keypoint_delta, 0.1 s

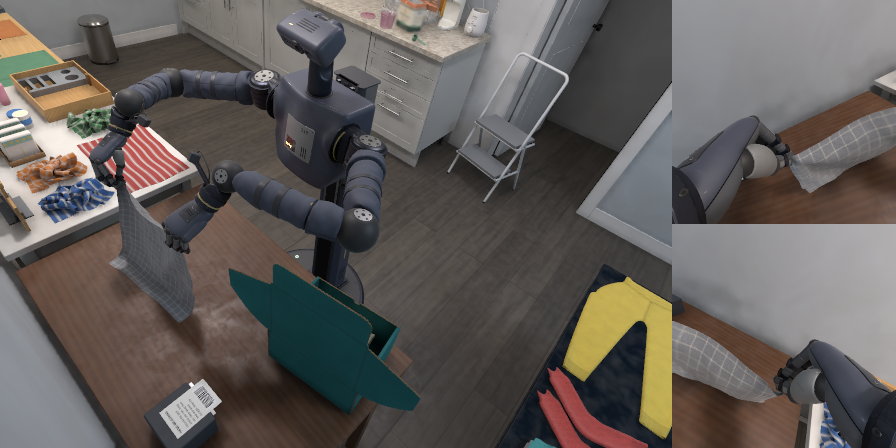R -524 774 857, 14 96 -23, -67 -7 -74, 0, tips 15 46 124, 22 51 126, 5 51 125, -13 47 122, -28 49 110. L -304 760 655, -24 96 12, 67 8 74, 0, tips 14 -46 124, 21 -52 126, 4 -48 126, -12 -47 122, -28 -49 109. Base. Camera 1057, 8 71 70, 99 -11 0

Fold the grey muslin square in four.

R508511509507500507501501500t504526487i498483492m500492496l500500500 L509512510503500503503501503t504472486i499521491m501509495r500499500l500499500 B500500500
